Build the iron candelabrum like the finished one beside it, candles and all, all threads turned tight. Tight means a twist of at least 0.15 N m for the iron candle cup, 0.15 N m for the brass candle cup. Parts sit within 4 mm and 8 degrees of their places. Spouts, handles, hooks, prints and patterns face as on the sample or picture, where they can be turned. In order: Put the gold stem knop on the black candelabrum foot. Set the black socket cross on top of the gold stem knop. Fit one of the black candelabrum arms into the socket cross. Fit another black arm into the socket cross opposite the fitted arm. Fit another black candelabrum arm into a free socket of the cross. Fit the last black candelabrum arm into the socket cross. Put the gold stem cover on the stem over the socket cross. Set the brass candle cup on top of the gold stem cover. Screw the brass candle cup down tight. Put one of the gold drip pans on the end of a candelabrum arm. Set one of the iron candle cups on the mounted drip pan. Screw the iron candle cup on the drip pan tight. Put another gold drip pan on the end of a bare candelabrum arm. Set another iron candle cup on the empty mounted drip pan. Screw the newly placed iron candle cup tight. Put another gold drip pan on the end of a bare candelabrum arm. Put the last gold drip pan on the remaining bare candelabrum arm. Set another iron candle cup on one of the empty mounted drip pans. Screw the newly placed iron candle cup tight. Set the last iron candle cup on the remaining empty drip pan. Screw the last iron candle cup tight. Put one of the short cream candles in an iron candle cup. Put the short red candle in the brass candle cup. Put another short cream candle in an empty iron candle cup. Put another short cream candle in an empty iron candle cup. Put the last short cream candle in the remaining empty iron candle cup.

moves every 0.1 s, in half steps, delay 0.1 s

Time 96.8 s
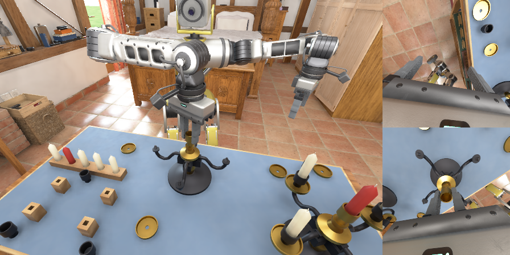C536 R504581346500600500425500566026e443529385 L602584392500600500433500426110e636540455

R501500499500608500500
R501500499500608500500e504484504
R501498499500600500500
R501498499500562500500
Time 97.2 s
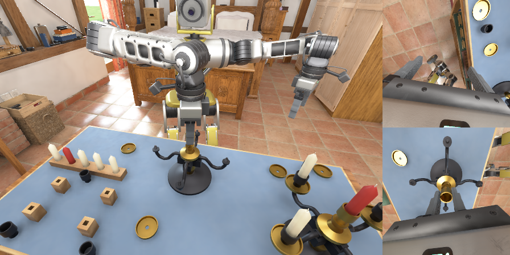C536 R504581346500600500507500600026e444526386 L602584392500600500433500426110e636540455

hold
hold
R501498499500500500500
hold
hold
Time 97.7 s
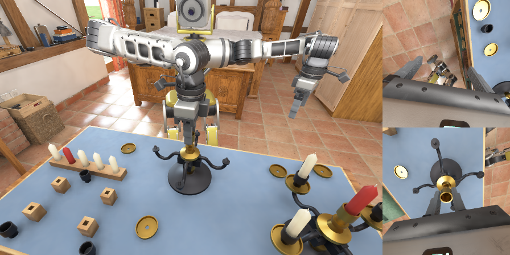C536 R504581346500600500526500597026e444525386 L602584392500600500433500426110e636540455

R501498499500450500510
R501498499500400500500e498512496
R501500499500382500500
R500502500500382500500e498514496
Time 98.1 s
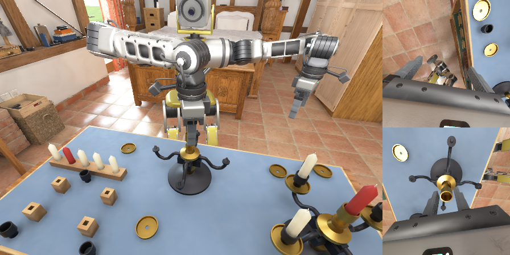C536 R504580346500600500478500597036e444526386 L602585392500600500433500426110e636540455

R497500500501384501500
R500500500501384501500
R500502500501384499500e498510496
R500500500501384499500
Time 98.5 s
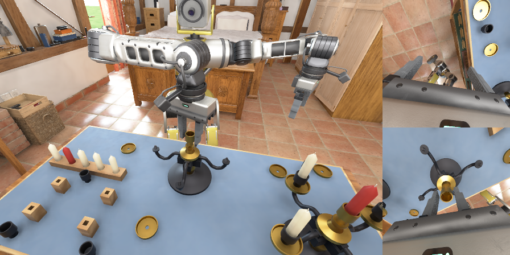C536 R504581346500600500415500553036e444530385 L602585392500600500433500426110e636540455

R500500500500384500500
R500500500500382500500e500510497
R500500500500382500500
R500500500500384500500
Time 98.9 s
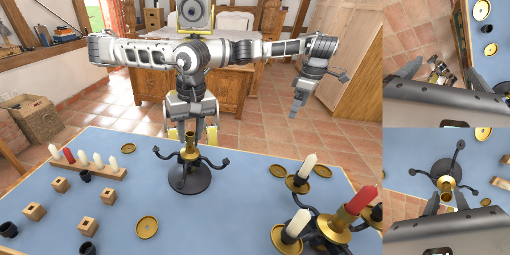C536 R504580346500600500410500457036e443532384 L602585392500600500433500426110e636540455

R500502500500384500500e499508499
R500500500500384500500
R500500500500384500500
R500500500501384499500e499506499
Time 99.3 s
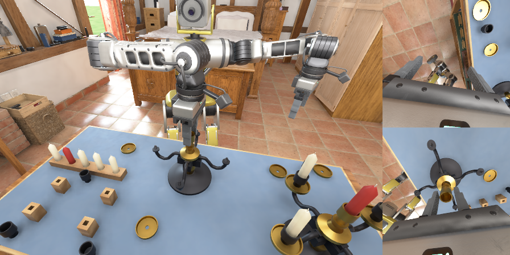C536 R504581346500600500477500403036e443534384 L602585392500600500433500426110e636540455

R500500500500384500500
R500498500500382500500
R500500500500382500500
R500502500500384500500e500504500
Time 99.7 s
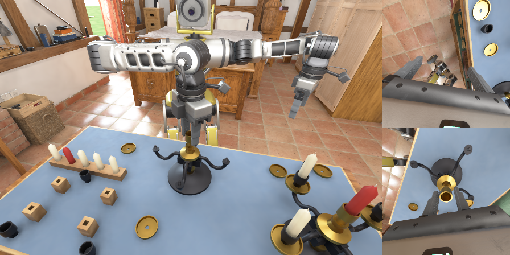C536 R504580346500600500552500415036e443536383 L602584392500600500433500426110e636540455

R500500500500384500500
R500498500500384500500
R500500500500384500500e497504500
R500502500501400499464
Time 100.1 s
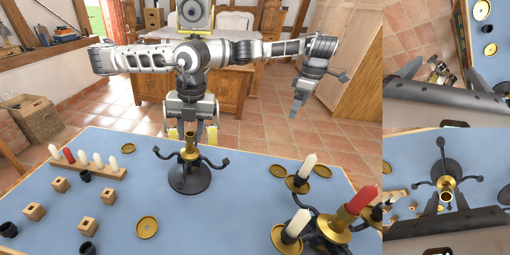C536 R504580346500600500600500498036e443538383 L602584392500600500433500426110e636540455

R500500500500482500500
R500500500500570500500
R500500500500610500500e497492503
R500500500500616500500
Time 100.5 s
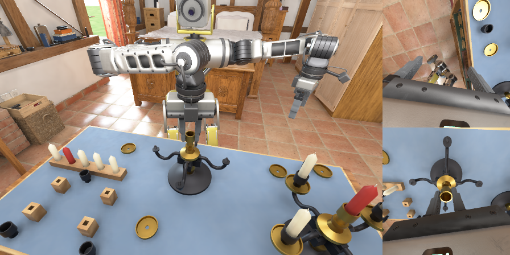C536 R504581346500600500600500491026e443538383 L602585392500600500433500426110e636540455

R500500500500616500500
R500500500500618500500e503490500
R501500499500618500500
R501500499499616501500
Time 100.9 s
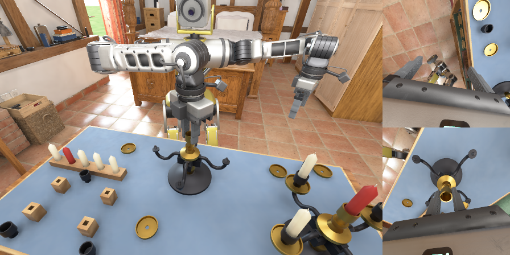C536 R504581346500600500555500417026e443536383 L602584392500600500433500426110e636540455

R501500499500616500500e500488503
R501500499500616500500
R501500499500616500500
R501500499500618500500e504488501
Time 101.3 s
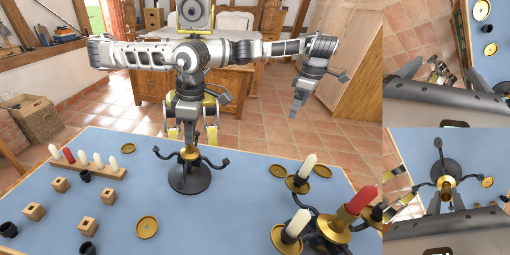C536 R504581346500600500471500404026e443534384 L602584392500600500433500426110e636540455

R501500499500618500500
R501500499500616500500
R501500499500616500500e503488503
R501500499500616500500
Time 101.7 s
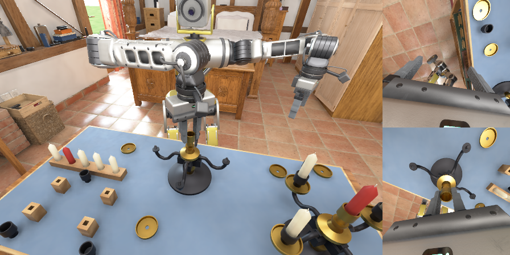C536 R504581346500600500407500463026e443533384 L602584392500600500433500426110e636540455

R501500499500616500500
R501500499500618500500e506484503
R501500499500618500500
R500500497500616500500
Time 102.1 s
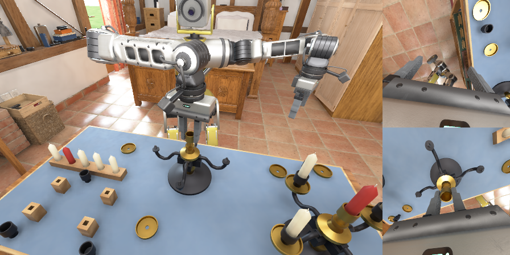C536 R504581346500600500413500550026e443530385 L602584392500600500433500426110e636540455

R500500497500616500500e504486504
R500498497500618500500
R500498500500618500500
R500498500500608500500e504484504
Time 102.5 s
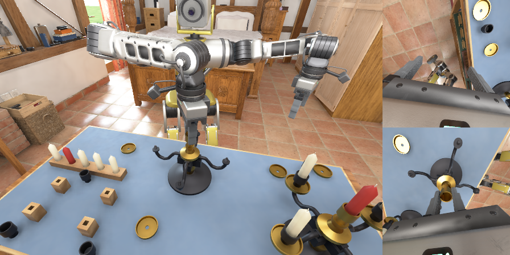C536 R504581346500600500485500599026e444527386 L602585392500600500433500426110e636540455

R500498500501566501500
R500498500500522500500
R500498500500504500500
hold
